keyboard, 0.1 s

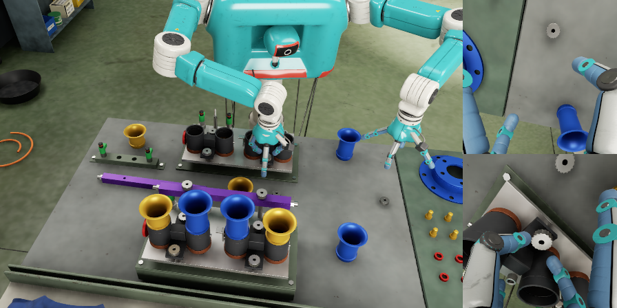R 107 809 861, 3 99 16, -99 0 16, 29, tips 0 -22 123, 82 0 119, 0 20 122, -75 0 122. L 461 779 820, 1 100 0, -60 1 -80, 88, tips 0 54 123, 96 0 108, 0 -48 123, -96 0 108. Base. Camera 916, 0 69 72, 100 0 0

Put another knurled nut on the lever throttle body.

R> a8 r11 z3 index 2 0 -2 ring -6 0 -4 L> a1 f3 s3 x17 thumb 0 -3 0 middle 0 3 0
